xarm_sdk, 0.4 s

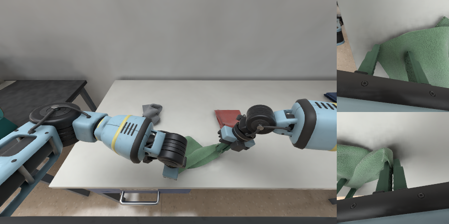R 424 -225 849, 0 27 -96, -17 -95 -26, 4. L 365 -20 819, 14 -4 -99, 97 -21 14, 47. Base. Head 0 46. Camera 192 0 1319, 70 0 -72, 0 -100 0
right.set_servo_cartesian([423.5, -224.8, 849.4, -164.8, 2.7, -9.5])
right.set_gripper_position(34)
left.set_servo_cartesian([365.0, -19.6, 819.1, 171.8, 0.4, 77.9])
left.set_gripper_position(365)
base.move(0.0, 0.0, 0.0)
head.move(0.1, 45.7)

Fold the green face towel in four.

right.set_servo_cartesian([423.5, -224.6, 849.8, -164.8, 2.7, -9.6])
right.set_gripper_position(25)
left.set_servo_cartesian([348.2, -13.9, 817.2, 171.7, 0.2, 77.9])
left.set_gripper_position(367)
base.move(0.0, -0.1, 0.0)
head.move(0.1, 45.8)
